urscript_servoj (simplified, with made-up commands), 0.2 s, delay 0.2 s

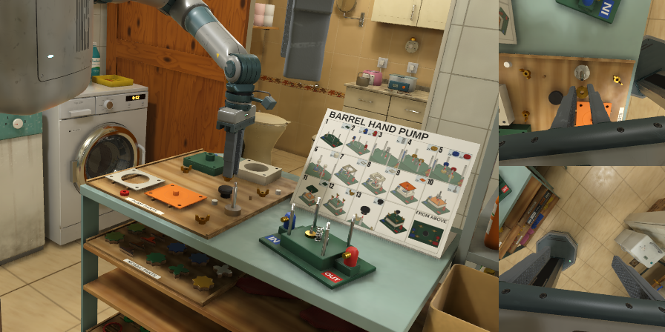R joints 124 58 -98 126 -63 97 -112, 436 -289 496, 0 0 -100, 0 -100 0, 128. L joints 69 85 -102 128 -113 66 28, 355 461 121, 0 0 -100, -35 -94 0, 23. Torso joints 905. Camera 411 -687 530, -1 95 -32, 99 5 11
right: servoj([2.1727, 1.0170, -1.7044, 2.1958, -1.0934, 1.6943, -1.9539])
right: rq_move(0)
left: servoj([1.2036, 1.4906, -1.7794, 2.2399, -1.9766, 1.1542, 0.4809])
left: rq_move(209)
set_torso([0.905])

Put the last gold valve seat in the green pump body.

right: servoj([2.1741, 1.0181, -1.7035, 2.1961, -1.0914, 1.6951, -1.9540])
left: servoj([1.3261, 1.1910, -1.7470, 2.1168, -1.8672, 1.2766, 0.4119])
left: rq_move(216)
